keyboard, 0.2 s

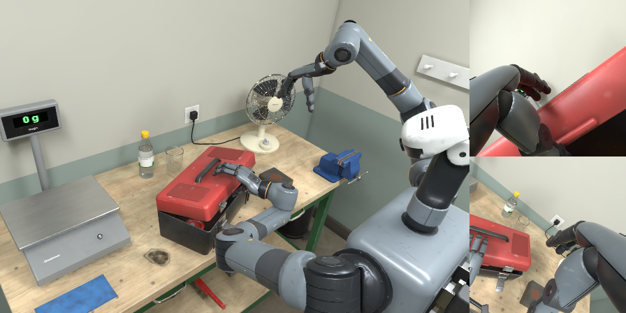R 235 441 1018, 0 100 0, -67 0 75, 96, tips 17 -13 122, 29 106 124, 6 107 125, -18 107 121. L 51 764 1006, -71 63 33, 57 78 -27, 90, tips 17 7 123, 28 -98 125, 6 -99 125, -17 -99 121. Camera 967, 6 55 84, 99 -10 0

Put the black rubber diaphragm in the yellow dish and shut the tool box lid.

L> d3 f14 s2 j1 x3
